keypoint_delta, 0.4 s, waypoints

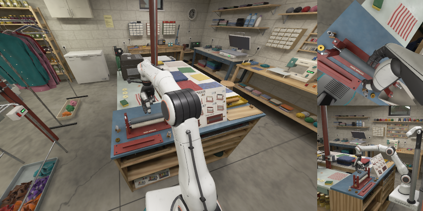R -77 504 576, 22 78 -58, -27 62 73, 59, tips 21 27 177, 34 106 178, 9 107 178, -14 57 94, -30 55 85. Base. Camera 676, 0 62 78, 100 0 0

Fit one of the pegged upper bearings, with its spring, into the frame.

R536426447537534554503507537t500508500i500500500m500501500r500500500l500500500 B500500500
